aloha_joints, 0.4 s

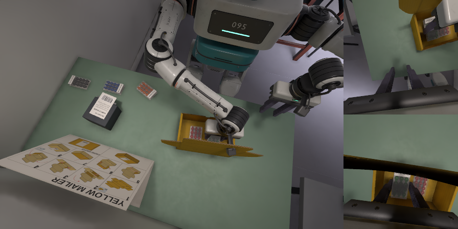R joints 96 0 -101 71 100 -82 62, 477 51 789, -1 0 -100, 14 -99 0, 55. L joints 96 57 -76 128 104 -103 72, 339 220 892, 0 0 -100, 0 -100 0, 42. Torso joints 234. Base. Camera 676 -82 1501, -33 -10 -94, -29 96 0
[1.670, 1.001, -1.333, 2.232, 1.813, -1.789, 1.264, 0.33, 1.677, 0.003, -1.762, 1.248, 1.741, -1.424, 1.077, 0.43, 0.234, 0.000, 0.000, 0.000]

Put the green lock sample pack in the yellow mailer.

[1.670, 1.002, -1.333, 2.233, 1.812, -1.789, 1.264, 0.33, 1.639, -0.006, -1.804, 1.238, 1.719, -1.372, 1.076, 0.54, 0.234, 0.000, 0.000, 0.000]
